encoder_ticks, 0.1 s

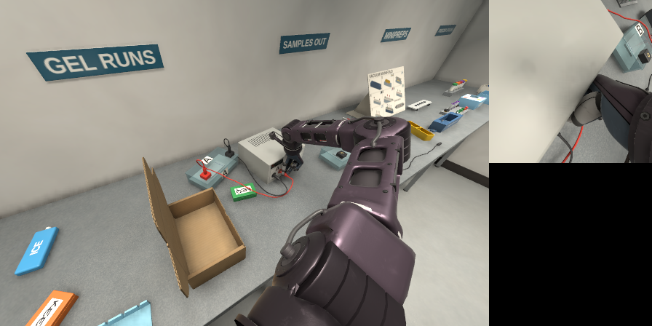R joints 21 97 -46 80 89 -67 88, 312 -579 43, 5 43 -90, -16 -89 -44, 9, tips 11 27 104, 20 48 105, 6 48 105, -9 36 47, -18 35 42. Torso joints 663. Base. Head -50 40. Camera 104 -69 543, 49 -58 -65, -77 -64 0
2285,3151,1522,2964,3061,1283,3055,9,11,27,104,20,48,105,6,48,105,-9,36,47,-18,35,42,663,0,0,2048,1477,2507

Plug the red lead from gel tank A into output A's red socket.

2285,3152,1521,2965,3062,1285,3055,15,11,23,104,20,52,105,7,52,105,-9,36,47,-18,35,42,663,0,0,2048,1477,2507
